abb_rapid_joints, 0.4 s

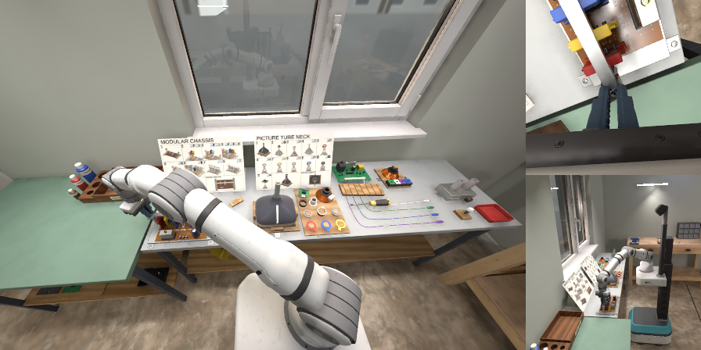R joints -59 64 52 0 64 167, 439 620 104, 1 0 -100, -95 31 -1, 8. Torso joints 479. Base. Camera 4 146 771, 69 -4 -72, -5 -100 0
MoveAbsJ [-58.7,63.5,52.3,-0.3,63.7,166.7], vmax, fine, tool0;
g_MoveTo 7.8;
Set_torso [479.2];
Set_base [0.0,0.0,0.0];

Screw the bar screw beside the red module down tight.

MoveAbsJ [-58.6,63.9,51.4,-0.3,64.5,131.5], vmax, fine, tool0;
g_MoveTo 23.3;
